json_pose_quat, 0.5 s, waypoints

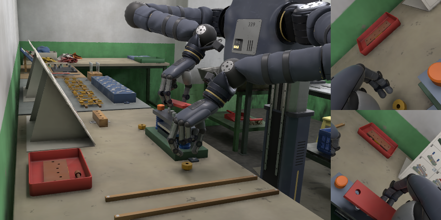R 399 39 135, -2 3 -100, 100 -2 -2, 30, tips 17 23 124, 23 69 125, 6 68 126, -10 43 56, -22 42 51. L 468 223 54, 0 0 -100, -98 19 0, 26, tips 15 -26 124, 24 -67 125, 7 -67 125, -10 -40 66, -21 -39 59. Base. Camera 917 945 352, -46 -86 -23, -89 46 3
{"right": {"position": [0.399, 0.039, 0.135], "rotation": [0.018, -0.715, -0.699, -0.005], "gripper": 0.030, "thumb": [0.017, 0.023, 0.124], "index": [0.023, 0.069, 0.125], "middle": [0.006, 0.068, 0.126], "ring": [-0.010, 0.043, 0.056], "little": [-0.022, 0.042, 0.051]}, "left": {"position": [0.468, 0.223, 0.054], "rotation": [0.002, -0.636, 0.772, -0.001], "gripper": 0.026, "thumb": [0.015, -0.026, 0.124], "index": [0.024, -0.067, 0.125], "middle": [0.007, -0.067, 0.125], "ring": [-0.010, -0.040, 0.066], "little": [-0.021, -0.039, 0.059]}, "base": [0.000, 0.000, 0.000]}

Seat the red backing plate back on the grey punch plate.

{"right": {"position": [0.399, 0.038, 0.129], "rotation": [0.002, -0.724, -0.689, 0.000], "gripper": 0.015, "thumb": [0.020, 0.056, 0.112], "index": [0.022, 0.052, 0.119], "middle": [0.006, 0.053, 0.120]}, "left": {"thumb": [0.015, -0.025, 0.124], "ring": [-0.010, -0.041, 0.065], "little": [-0.022, -0.039, 0.059]}}
